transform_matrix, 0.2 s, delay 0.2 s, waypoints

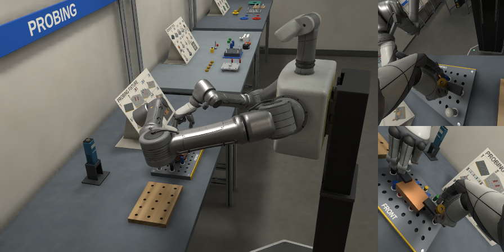R 595 -112 97, 0 -2 -100, 89 46 -1, 28, tips 15 29 134, 26 72 135, 7 72 135, -11 47 60. L 569 64 98, 0 2 -100, 55 84 2, 27, tips 15 -29 134, 26 -72 136, 7 -72 135, -11 -47 60. Base. Camera -111 1297 1000, 38 -79 -48, -91 -41 -5
right matrix: -0.458 0.889 -0.003 0.595 0.889 0.458 -0.017 -0.112 -0.014 -0.010 -1.000 0.097; gripper: 0.028; thumb: 0.015 0.029 0.134; index: 0.026 0.072 0.135; middle: 0.007 0.072 0.135; ring: -0.011 0.047 0.060
left matrix: -0.837 0.547 0.003 0.569 0.547 0.837 0.017 0.064 0.007 0.016 -1.000 0.098; gripper: 0.027; thumb: 0.015 -0.029 0.134; index: 0.026 -0.072 0.136; middle: 0.007 -0.072 0.135; ring: -0.011 -0.047 0.060
base: 0.000 0.000 0.000

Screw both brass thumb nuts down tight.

right matrix: -0.961 0.278 0.002 0.596 0.278 0.961 0.000 -0.113 -0.002 0.000 -1.000 0.098; gripper: 0.032; thumb: 0.014 0.027 0.134; index: 0.026 0.074 0.135; middle: 0.007 0.074 0.135; ring: -0.011 0.043 0.068
left matrix: -0.970 -0.241 -0.001 0.569 -0.241 0.970 0.007 0.064 -0.001 0.007 -1.000 0.098; gripper: 0.032; thumb: 0.014 -0.027 0.134; index: 0.026 -0.075 0.136; middle: 0.007 -0.075 0.135; ring: -0.011 -0.045 0.067
